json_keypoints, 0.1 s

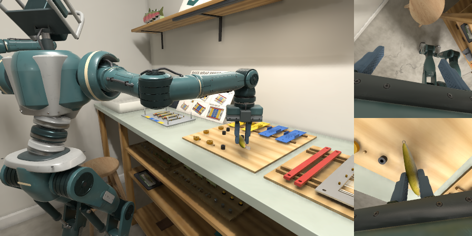R 90 -714 61, 0 0 -100, 14 -99 0, 21. L 365 369 236, 0 0 -100, 0 -100 0, 110. Base. Camera -576 -693 327, 92 29 -28, 29 -96 -3
{"right": {"points": [90.9, -713.5, 180.7, 87.6, -693.5, 60.7, 93.2, -734.0, 60.7]}, "left": {"points": [364.4, 369.4, 355.8, 364.6, 304.5, 235.7, 364.4, 434.5, 235.8]}, "base": [0.0, 0.0, 0.000]}

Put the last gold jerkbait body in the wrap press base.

{"right": {"points": [130.4, -673.4, 191.7, 128.9, -655.5, 71.7, 130.7, -691.6, 71.7]}, "left": {"points": [364.6, 369.7, 355.5, 364.7, 304.7, 235.5, 364.6, 434.7, 235.5]}, "base": [-0.1, -0.3, 0.000]}
